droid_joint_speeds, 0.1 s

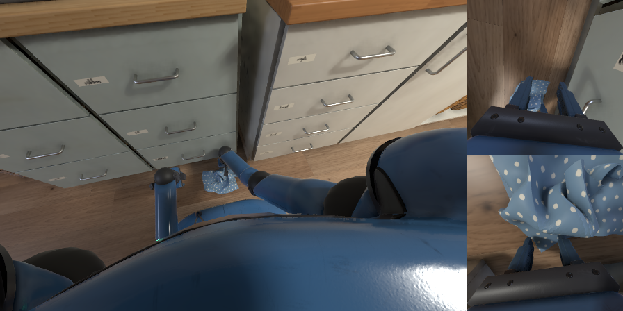R joints -19 24 41 -1 -62 20, 516 -65 27, 5 0 -100, 1 100 0, 48. L joints -5 -11 115 -2 -86 -85, 431 192 202, 31 0 -95, 95 0 31, 50. Torso joints 72. Base. Camera 94 -15 980, 47 -11 -88, -23 -97 0

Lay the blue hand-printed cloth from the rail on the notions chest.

[0.00, 0.09, -0.22, 0.02, 0.10, -0.01, 0.49, 0.00, 0.00, 0.00, 0.00, 0.00, 0.00, 0.47, 0.000, 0.000, 0.000, 0.00]
